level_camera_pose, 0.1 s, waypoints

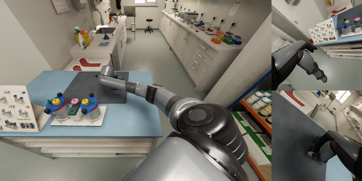R -196 550 639, 0 100 1, 6 -1 100, 18, tips 17 28 123, 25 62 125, 6 64 124, -13 40 66. L -576 225 -125, 0 100 0, 62 0 -79, 96, tips 17 13 122, 29 -106 123, 6 -107 125, -18 -107 121. Base. Head -38 45. Camera 630, 0 71 71, 100 0 0
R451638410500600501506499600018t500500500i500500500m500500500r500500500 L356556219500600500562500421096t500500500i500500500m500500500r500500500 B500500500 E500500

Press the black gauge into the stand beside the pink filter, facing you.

R451638410500600501505499600002t503524491i499486495m500488495r500500497 B500500501 E505500
